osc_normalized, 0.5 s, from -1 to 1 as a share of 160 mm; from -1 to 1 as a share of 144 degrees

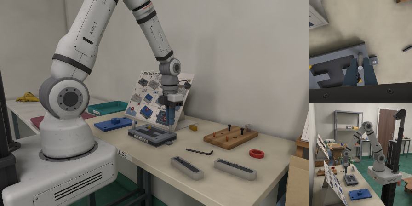R 467 -60 83, 0 0 -100, -25 -97 0, 10. Camera -190 -587 344, 71 67 -21, 68 -73 -2

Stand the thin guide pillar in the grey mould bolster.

[-0.001, 0.001, -0.073, 0.000, 0.000, 0.000, 0.99]
